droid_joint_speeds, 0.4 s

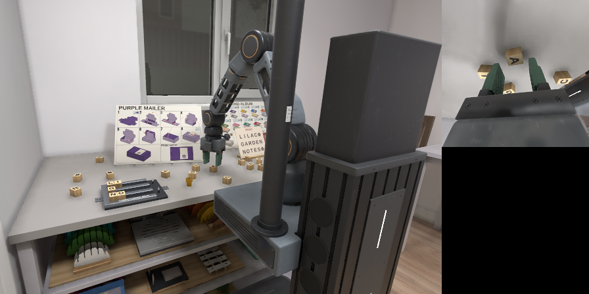R joints -11 22 122 1 36 65, 431 75 790, -1 1 -100, -82 -57 0, 47. Torso joints 388. Base. Camera -454 525 1119, 85 -47 -26, -48 -88 3

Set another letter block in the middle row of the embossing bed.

[0.00, 0.07, 0.01, 0.00, -0.07, -0.03, 0.50, 0.000, 0.000, 0.000, 0.000]
